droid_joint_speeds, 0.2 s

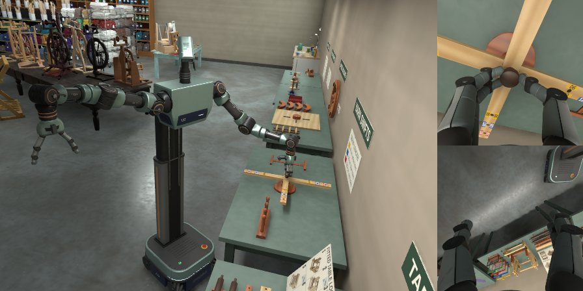R joints -16 113 23 -65 104 30, 261 -812 595, 0 0 -100, 0 100 0, 126, tips 0 -75 146, 12 74 147, -12 74 147. L joints 26 30 57 27 -87 -59, 521 496 120, 0 0 -100, -73 68 0, 23, tips 0 22 144, 12 -18 146, -12 -19 146. Torso joints 881. Base. Camera 1415 -1146 1170, -62 66 -43, 71 70 5

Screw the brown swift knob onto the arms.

[-0.02, 0.00, -0.01, 0.01, 0.00, -0.01, 0.00, 0.000, 0.000, 0.000, 0.000, 0.000, 0.000, 0.000, 0.000, 0.000, 0.02, -0.02, -0.03, -0.05, -0.02, -2.04, 0.93, 0.000, 0.000, 0.000, 0.000, 0.000, 0.000, 0.000, 0.000, 0.000, 0.000, 0.000, 0.000, 0.00]
